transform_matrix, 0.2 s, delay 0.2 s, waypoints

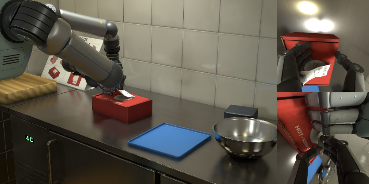R 649 6 127, 75 -36 -56, 58 -5 81, 0, tips 0 -6 144, 23 2 145, 0 7 147, -23 5 146. L 722 75 94, 6 -1 -100, 100 -7 6, 66, tips 0 42 145, 23 -41 146, 0 -41 146, -23 -41 146. Base. Camera -647 -1256 632, 73 63 -28, 65 -76 0
right matrix: 0.316 0.584 0.747 0.649 0.933 -0.047 -0.357 0.006 -0.173 0.810 -0.560 0.127; gripper: 0.000; thumb: 0.000 -0.006 0.144; index: 0.023 0.002 0.145; middle: 0.000 0.007 0.147; ring: -0.023 0.005 0.146
left matrix: 0.070 0.996 0.056 0.722 0.997 -0.070 -0.013 0.075 -0.009 0.056 -0.998 0.094; gripper: 0.066; thumb: 0.000 0.042 0.145; index: 0.023 -0.041 0.146; middle: 0.000 -0.041 0.146; ring: -0.023 -0.041 0.146
base: 0.000 0.000 0.000

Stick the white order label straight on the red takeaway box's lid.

right matrix: 0.323 0.585 0.744 0.648 0.932 -0.058 -0.358 0.005 -0.166 0.809 -0.563 0.127; gripper: 0.001; thumb: 0.000 0.000 0.141; index: 0.023 0.001 0.145; middle: 0.000 -0.006 0.141; ring: -0.023 0.003 0.145
left matrix: 0.070 0.996 0.056 0.722 0.997 -0.070 -0.013 0.075 -0.009 0.056 -0.998 0.095; thumb: 0.000 0.043 0.145; index: 0.023 -0.042 0.146; middle: 0.000 -0.042 0.146
